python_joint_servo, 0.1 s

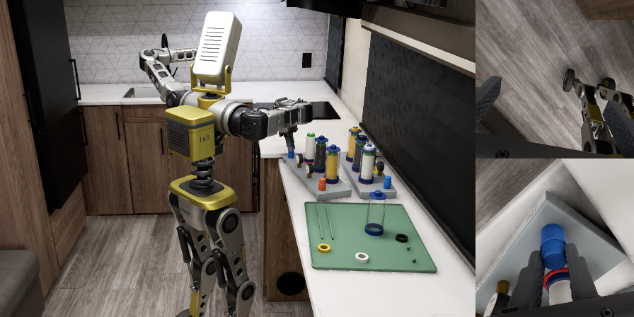R joints 86 -3 -99 58 -100 90 -49, 515 10 86, 9 -22 -97, 93 37 0, 24. L joints -7 116 17 107 117 -91 22, 358 395 295, 0 0 -100, 0 -100 0, 110. Torso joints 480. Base. Camera -1020 -1314 862, 62 69 -38, 74 -67 -1
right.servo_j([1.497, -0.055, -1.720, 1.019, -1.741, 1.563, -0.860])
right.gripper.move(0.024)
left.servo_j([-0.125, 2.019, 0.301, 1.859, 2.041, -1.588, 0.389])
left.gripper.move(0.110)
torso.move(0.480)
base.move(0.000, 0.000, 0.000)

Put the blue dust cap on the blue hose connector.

right.servo_j([1.497, -0.055, -1.719, 1.016, -1.741, 1.563, -0.863])
right.gripper.move(0.064)
left.servo_j([-0.126, 2.019, 0.301, 1.859, 2.041, -1.588, 0.389])
